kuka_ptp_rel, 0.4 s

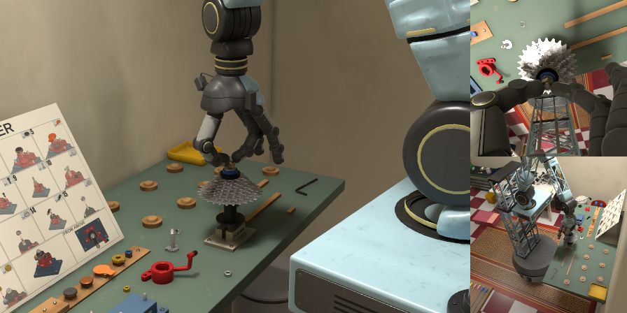R joints -10 17 -22 131 11 34 83, 524 -76 167, 1 0 -100, -21 -98 0, 9, tips 0 -19 159, 30 94 176, 0 13 160, -30 94 176. Torso joints 510. Camera -206 791 618, 60 -72 -36, -77 -64 0

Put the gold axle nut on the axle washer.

PTP_REL {A1 -7.20, A2 1.20, A3 -8.30, A4 -0.10, A5 4.88, A6 1.12, A7 28.68}
GRIP(0.0)
